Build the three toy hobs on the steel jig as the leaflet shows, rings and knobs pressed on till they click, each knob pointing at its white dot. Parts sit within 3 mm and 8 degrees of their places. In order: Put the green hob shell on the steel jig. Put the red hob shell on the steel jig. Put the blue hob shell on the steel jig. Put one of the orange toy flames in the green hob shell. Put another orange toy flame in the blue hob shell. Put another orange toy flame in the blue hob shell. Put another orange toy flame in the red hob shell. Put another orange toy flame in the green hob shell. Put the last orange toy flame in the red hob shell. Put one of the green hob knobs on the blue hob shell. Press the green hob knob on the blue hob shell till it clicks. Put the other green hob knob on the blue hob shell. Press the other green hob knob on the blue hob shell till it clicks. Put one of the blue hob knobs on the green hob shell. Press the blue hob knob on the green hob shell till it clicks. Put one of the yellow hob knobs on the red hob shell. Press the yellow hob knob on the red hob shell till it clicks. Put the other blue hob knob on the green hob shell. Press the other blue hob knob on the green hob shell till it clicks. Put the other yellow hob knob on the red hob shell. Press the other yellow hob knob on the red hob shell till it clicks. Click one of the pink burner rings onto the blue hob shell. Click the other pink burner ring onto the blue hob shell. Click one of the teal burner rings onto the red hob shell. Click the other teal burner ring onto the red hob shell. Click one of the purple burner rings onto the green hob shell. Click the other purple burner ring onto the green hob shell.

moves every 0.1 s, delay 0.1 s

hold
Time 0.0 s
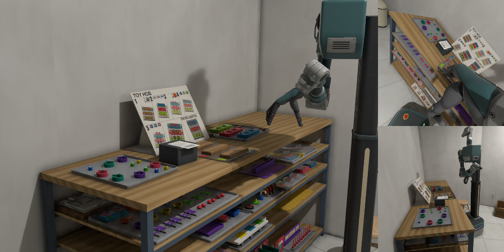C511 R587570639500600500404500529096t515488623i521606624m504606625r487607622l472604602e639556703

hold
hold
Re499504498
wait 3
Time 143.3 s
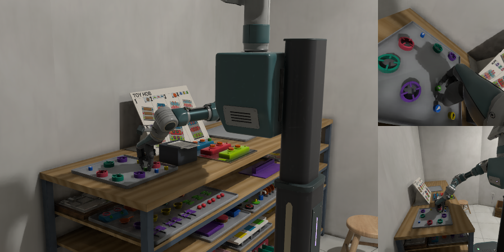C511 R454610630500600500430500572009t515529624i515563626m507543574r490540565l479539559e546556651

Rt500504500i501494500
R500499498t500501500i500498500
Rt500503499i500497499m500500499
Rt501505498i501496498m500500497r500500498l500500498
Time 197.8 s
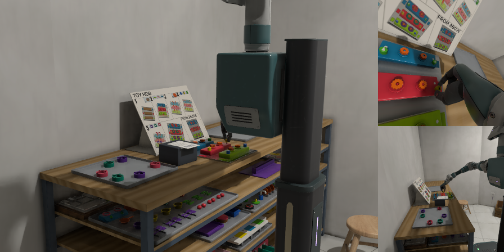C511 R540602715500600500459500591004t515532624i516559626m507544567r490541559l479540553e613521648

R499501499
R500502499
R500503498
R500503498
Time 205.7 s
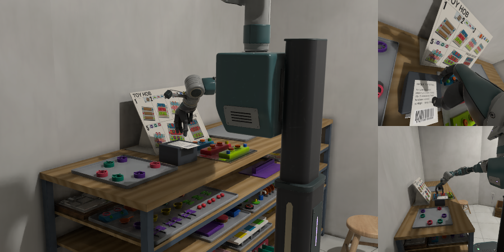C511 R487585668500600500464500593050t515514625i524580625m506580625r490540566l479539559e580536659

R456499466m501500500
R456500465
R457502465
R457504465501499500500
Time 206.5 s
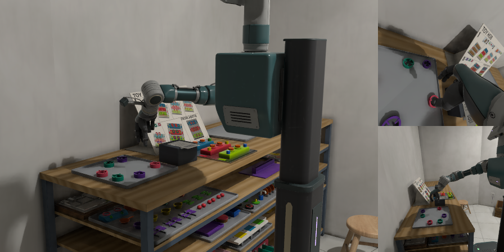C511 R449588639501600500464500593051t515514625i524580625m507580625r490540566l478539560e536546653

R457510466e456506472
R458510466e458504470
R458511466e460503467
R460513468e463504464
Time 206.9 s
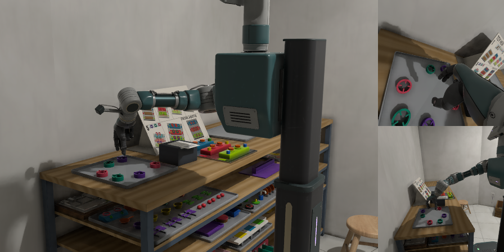C511 R430593625501600500464501593051t515514625i524580625m507580625r490540566l478539560e516548641

R463515470e468503464
R475520479
R486521488
R495514496
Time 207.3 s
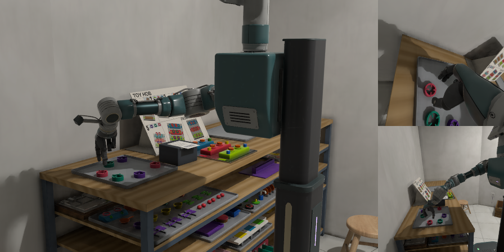C511 R417600615501600500464501593051t515514625i524580625m507580625r490540566l478539560e503550626

hold
hold
hold
hold
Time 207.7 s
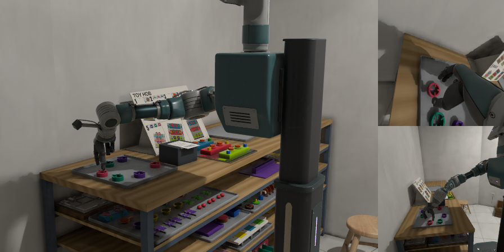C511 R416603614501600500464501593051t515514625i524580625m507580625r490540566l478539560e502551624

hold
R502507499
R502513499
R502516499
R501514499
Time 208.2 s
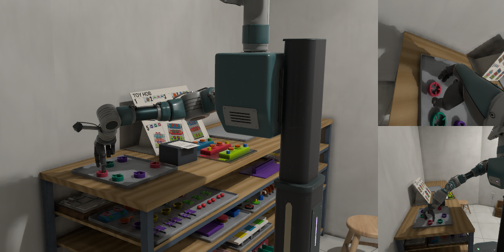C511 R416606615501600500464501593051t515514625i524580625m507580625r490540566l478539560e502553624

R501508499
hold
hold
hold
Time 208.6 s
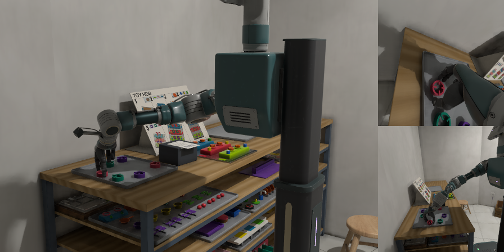C511 R416609614501600500464501593051t515514625i524580625m507580625r490540566l478539560e503554623

hold
Rt500505500i500495500m500495500
hold
Rt500505500i500495500m500495500
Rt500504500i500495500m500495500
Rt500504500i500495500m500495500
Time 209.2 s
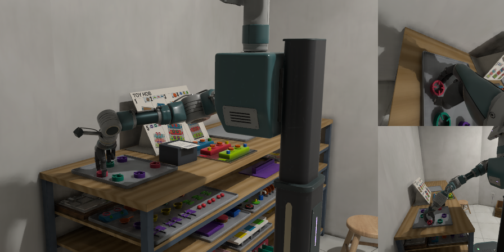C511 R416609615501600500464501593041t515519625i524574626m507574625r490540566l478539560e503554623

Rt500504500i500494500m500495500
Rt500502500i500499500m500499500
Rt501512498i499495499m499496499r500500499l501500499
Rt502522495i499491498m499492497r500500497l501500497
Rt502527492i498487496m499488495
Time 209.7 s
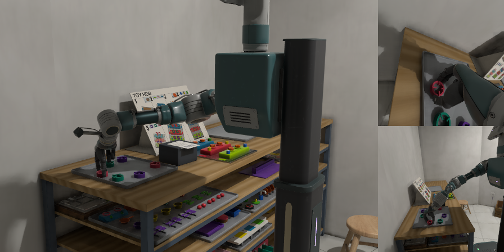C511 R416609615501600500464501593037t515520625i524572626m506571626r490540566l479539559e503554623

R500493499500499501500r500500497l501500497
R500481499t502526492i498485496m500487496r500500497l501501497
R504470503500497500500
R511465511500494500500r500500497l500500498e510483523
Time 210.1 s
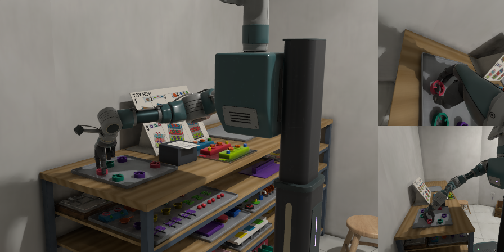C511 R416606615500600500463500593034t515522624i524571625m505570625r490540562l479539555e503553624

R521470522500492500500l500500498e521485533
R529479532500491500500r500501497l500500498e533490538
R534487537500490499500e540494538
R535488538500490499500e544493536
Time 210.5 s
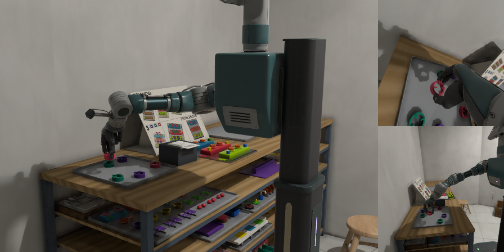C511 R424594623500600500453500588034t515522624i524571625m506570625r490540559l479540553e512548637

R535489537500490500500r499501499l500501499e546492532
R535489537499491500500
R535489538499491500500
R535490538500490499500r500501499l500501499
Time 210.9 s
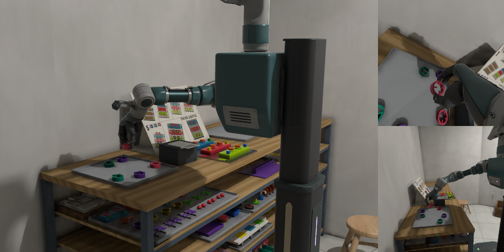C511 R439589640500600500441500581034t515522624i524571625m506570625r490541557l479541552e532544652

R535491538500490499500
R535493538500491500500e549487514
R535494538500491500500
R535496539500490500500
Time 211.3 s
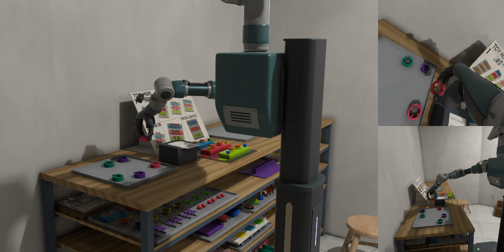C511 R454586657500600500430500571034t515522624i524571625m506570625r490542556l478542551e553540659

R535498538499490500500
R536499539499491500500
R535499539500491500500
R535499539500490500500
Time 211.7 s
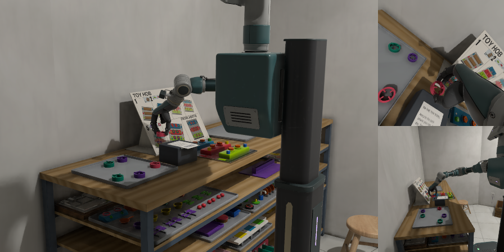C511 R469585674500600500420501560034t515522624i524571625m506570625r490542556l478542551e573536661

R535500538500490500500e532488496
R536502538500491501500
R536504538500491500500
R535508538500490500500
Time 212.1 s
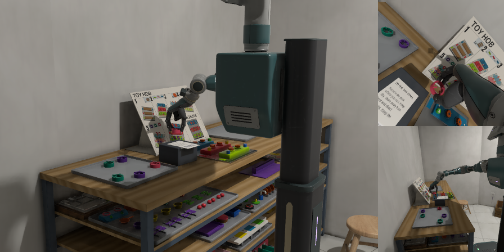C511 R484585692500600500413500549034t515522624i524571625m506570625r490542556l478542551e586531659

R534511538500490500500
R534514537501490500500
R533516535501490500500
R532517534500491500500
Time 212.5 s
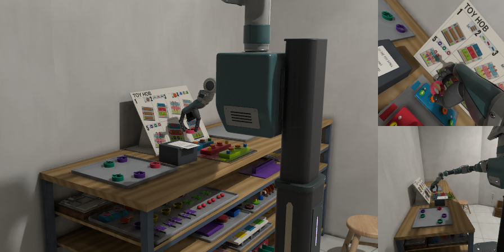C511 R499590709500600500406500535034t515522624i524571625m506570625r490542556l478542551e591531658

R527517528500492500500
R519516519501494500500
R511512510
R504506503
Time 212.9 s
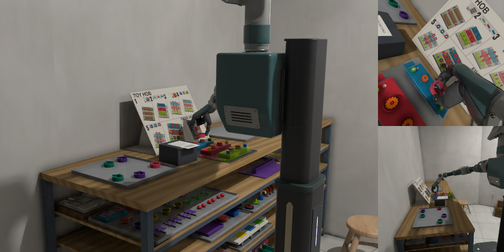C511 R511598721500600500403500525034t515522624i524571625m506570625r490542556l478542551e589535658

hold
hold
hold
hold
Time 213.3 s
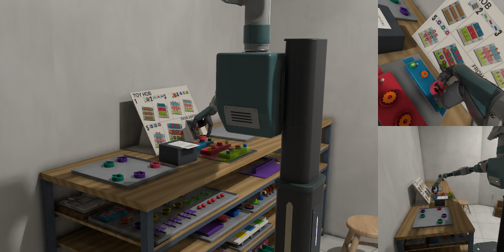C511 R512599722500600500403500524034t515522624i524571625m506570625r490542556l478542551e588536658

R500501499500503500500
R500504498500506500500
R501506498
R501506499
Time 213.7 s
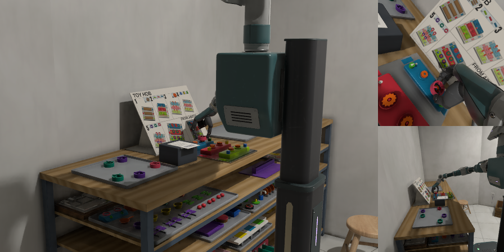C511 R512601722500600500404500529034t515522624i524571625m506570625r490542556l478542551e589536658

R500507499
R500507498
hold
hold
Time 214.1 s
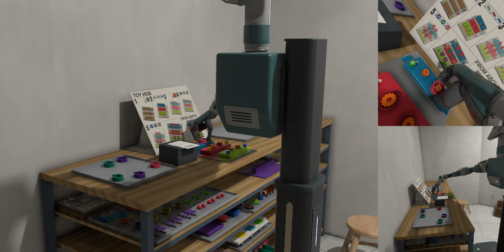C511 R512604723500600500404500529034t515522624i524571625m506570625r490542556l478542551e588537657

R500502498t504530491i498483496m500485495r500501500e497499501
R500504498t504534488i497480494m500483493
R500506498t504535487
R500509498t504536487
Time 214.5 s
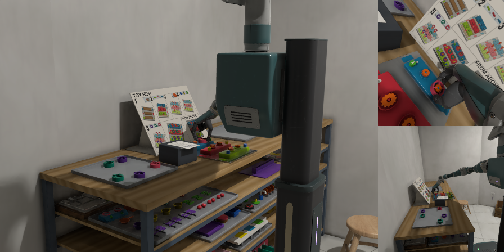C511 R512604723500600500404500529033t515522624i524570625m506569625r490543556l478542551e588536658

R501512498m500484494
R501514498
R501514498i498482495
hold
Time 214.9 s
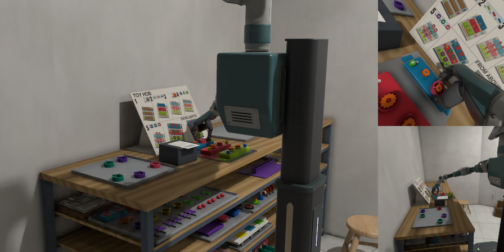C511 R512604723499600501405499530033t515521624i523570625m506569624r490543556l478542551e587537658

hold
R501512498
R501507498
R501502498
R501498498
R501495498
